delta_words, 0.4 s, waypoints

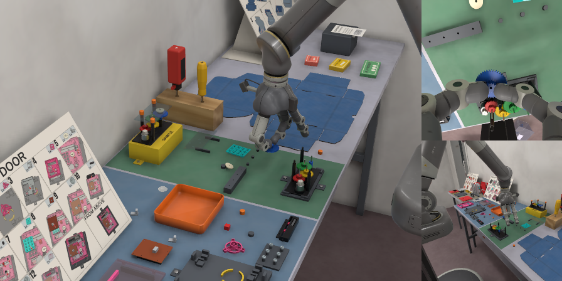R 164 899 1524, -1 100 1, 66 0 75, 5, tips 0 -16 158, 30 109 169, 0 13 160, -30 109 169. Base. Camera 1002, 1 50 86, 100 -1 0

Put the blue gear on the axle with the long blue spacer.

R right 55 up 21 away 1 cw 33 close 5t500505497i500495503m500492496r500490505 B500500500
